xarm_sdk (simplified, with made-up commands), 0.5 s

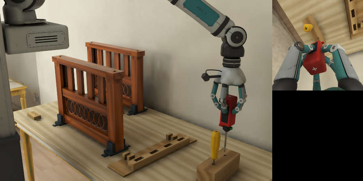R 620 -419 260, -4 -3 -100, 94 34 -5, 41, tips 0 -27 146, 23 -3 145, 8 26 144, -22 21 146, -27 -13 147. Base. Camera -218 -1111 650, 52 80 -30, 84 -55 -1
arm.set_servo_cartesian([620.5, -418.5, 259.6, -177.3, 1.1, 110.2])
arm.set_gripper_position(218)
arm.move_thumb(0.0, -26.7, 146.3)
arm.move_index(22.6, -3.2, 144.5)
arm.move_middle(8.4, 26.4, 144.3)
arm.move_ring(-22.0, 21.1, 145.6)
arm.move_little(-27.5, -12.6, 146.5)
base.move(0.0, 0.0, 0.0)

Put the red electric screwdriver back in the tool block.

arm.set_servo_cartesian([621.6, -420.0, 256.0, -177.4, 1.5, 110.3])
arm.set_gripper_position(136)
arm.move_thumb(0.0, 7.0, 124.4)
arm.move_index(-13.3, 7.1, 115.6)
arm.move_middle(-8.0, -10.6, 115.8)
arm.move_ring(3.4, -12.6, 115.6)
arm.move_little(14.5, 1.2, 114.5)
